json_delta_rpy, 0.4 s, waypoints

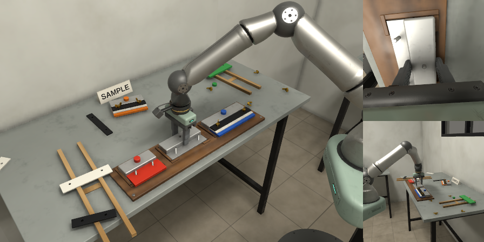R 630 -34 35, 0 0 -100, 77 -64 0, 47. Camera 481 813 768, 13 -78 -61, -99 -17 0

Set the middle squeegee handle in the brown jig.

{"arm": {"position": {"x": 0.1, "y": 0.9, "z": -2.3}, "rotation": {"roll": 0.2, "pitch": -0.1, "yaw": 0.1}, "grip": 0.51}}
